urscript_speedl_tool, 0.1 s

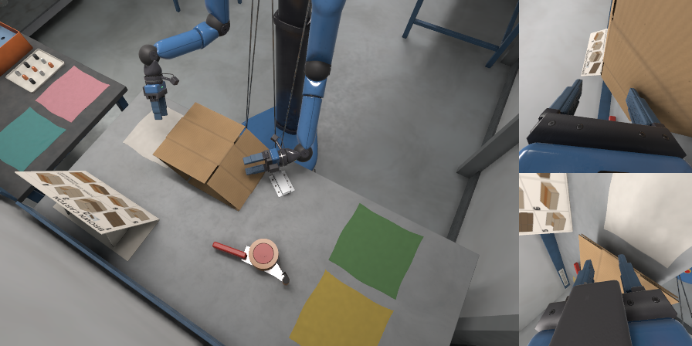R -443 1051 767, 2 78 -62, 7 62 78, 47. L -101 1128 568, -97 0 -24, 0 100 0, 80. Base. Camera 1239, -4 90 43, 100 5 0

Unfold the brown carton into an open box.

speedl(in_tool([0.026, 0.029, 0.008, 0.53, -0.12, -0.41]), a=5) # right
rq_move(128) # right
speedl(in_tool([-0.015, 0.014, 0.001, 0.00, 0.00, 0.00]), a=5) # left
rq_move(37) # left
set_base([0.000, 0.000, 0.00])
